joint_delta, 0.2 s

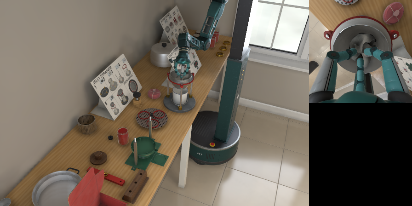R joints -77 22 104 24 -90 147, 142 460 1042, 1 6 -100, 44 -90 -5, 23, tips 0 -19 152, 17 10 152, -17 10 152. Torso joints 812. Base. Camera -516 2085 2144, 37 -70 -61, -88 -47 0

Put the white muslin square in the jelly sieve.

R503510553504458519514t500491500i507504500m493504500 B500500500
